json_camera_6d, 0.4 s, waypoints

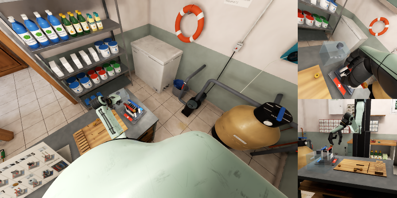R -281 56 860, 1 58 81, 32 -77 55, 39, tips 19 27 149, 31 85 150, 8 85 150, -13 48 80. Base. Camera 940, 0 -58 -82
{"arm": {"position": [-0.281, 0.056, 0.860], "rotation": [-0.948, -0.253, 0.193, 0.318, -0.774, 0.547], "gripper": 0.039, "thumb": [0.019, 0.027, 0.149], "index": [0.031, 0.085, 0.150], "middle": [0.008, 0.085, 0.150], "ring": [-0.013, 0.048, 0.080]}, "base": [0.000, 0.000, 0.000]}

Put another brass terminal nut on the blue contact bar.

{"arm": {"position": [-0.352, 0.079, 0.912], "rotation": [-1.000, -0.009, 0.005, 0.010, -0.818, 0.575], "gripper": 0.039, "thumb": [0.019, 0.027, 0.149], "index": [0.031, 0.085, 0.150], "middle": [0.008, 0.085, 0.150], "ring": [-0.013, 0.048, 0.080]}, "base": [0.000, 0.000, 0.000]}
